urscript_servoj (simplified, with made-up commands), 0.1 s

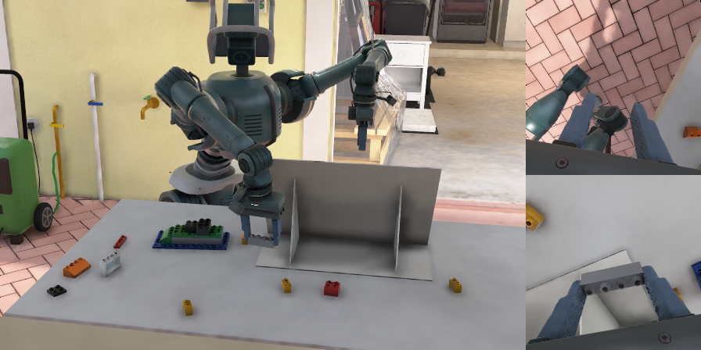R joints -43 135 11 77 -33 68 64, 477 -426 85, -6 19 -98, -94 -33 0, 63. L joints 125 39 -108 113 -63 85 -75, 388 139 173, -1 0 -100, 61 -80 0, 40. Torso joints 223. Base. Camera 1402 -1508 737, -61 72 -33, 76 65 1
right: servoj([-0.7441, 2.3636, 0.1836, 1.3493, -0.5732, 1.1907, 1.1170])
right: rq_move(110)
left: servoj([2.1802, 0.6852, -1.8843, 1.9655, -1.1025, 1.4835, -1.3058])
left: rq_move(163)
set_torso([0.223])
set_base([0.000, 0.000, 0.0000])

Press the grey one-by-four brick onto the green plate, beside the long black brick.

right: servoj([-0.6035, 2.3386, 0.0866, 1.4893, -0.5753, 1.1348, 1.2879])
right: rq_move(133)
set_base([0.000, 0.000, -0.0002])
